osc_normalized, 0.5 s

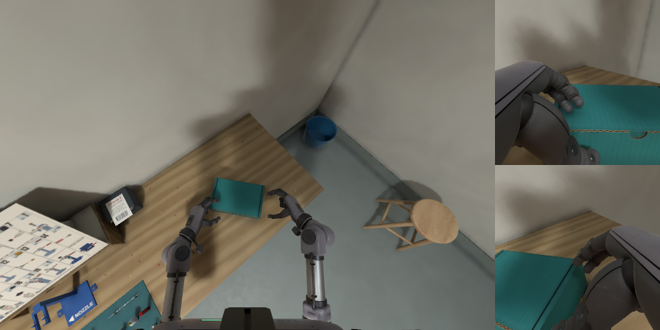R 327 -99 103, 9 74 -67, 100 -7 5, 77, tips 15 1 125, 25 92 125, 5 93 125, -11 40 66, -27 38 60. L 307 131 83, 32 -62 -71, -94 -14 -30, 58, tips 15 -11 124, 24 -83 125, 5 -85 125, -11 -41 64, -27 -38 58. Base. Head 0 69. Camera 216 0 851, 36 0 -93, 0 -100 0

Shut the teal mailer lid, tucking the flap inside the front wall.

[-0.026, -0.146, 0.084, 0.000, 0.000, 0.000, -0.59, 0.000, 0.000, 0.000, 0.000, 0.000, 0.000, 0.000, 0.000, 0.000, 0.000, 0.000, 0.000, 0.000, 0.000, 0.000, -0.001, 0.000, -0.024, 0.000, 0.000, 0.000, -0.18, 0.000, 0.000, 0.000, 0.000, 0.000, 0.000, 0.000, 0.000, 0.000, 0.001, 0.007, 0.009, 0.001, 0.002, 0.006, 0.000, 0.000, 0.000, 0.000, 0.000]
